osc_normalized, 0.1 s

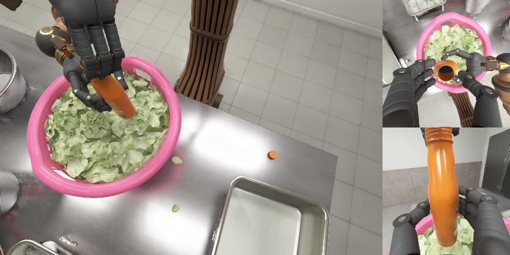R 777 18 484, 31 95 0, 95 -31 0, 43, tips 0 -34 144, 23 27 146, 0 26 146, -23 26 146. L 773 21 603, 30 -14 -94, -43 -90 0, 50, tips 0 34 145, 23 -29 146, 0 -35 147, -23 -29 146. Camera 925 277 888, -34 -12 -93, -39 92 3

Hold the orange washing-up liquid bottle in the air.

[0.000, 0.000, 0.000, 0.000, 0.000, 0.000, 0.56, 0.000, 0.000, 0.000, 0.000, 0.000, 0.000, 0.000, 0.000, 0.000, 0.000, 0.000, 0.000, 0.001, 0.017, 0.065, 0.000, 0.000, 0.000, -0.20, 0.000, 0.000, 0.000, 0.000, -0.009, 0.000, 0.000, 0.006, 0.000, 0.000, -0.006, 0.000]
